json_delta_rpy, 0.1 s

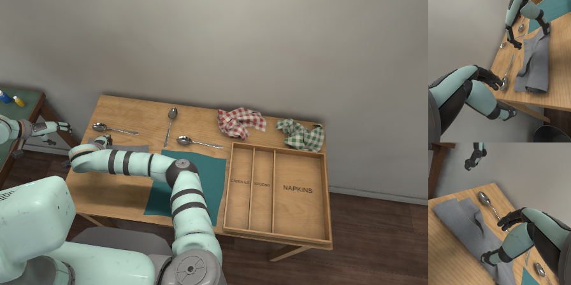R 436 165 80, 3 0 -100, 99 13 3, 61, tips 13 3 104, 18 76 105, 3 76 105. L 459 329 102, 9 -10 -99, -70 71 -13, 49, tips 13 -9 104, 18 -70 105, 3 -70 105. Base. Camera 56 -245 985, 47 3 -88, 13 -99 3

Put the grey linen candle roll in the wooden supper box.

{"right": {"position": {"x": 0.2, "y": 2.8, "z": -4.6}, "rotation": {"roll": -0.1, "pitch": 0.2, "yaw": -1.0}, "grip": 0.80}}
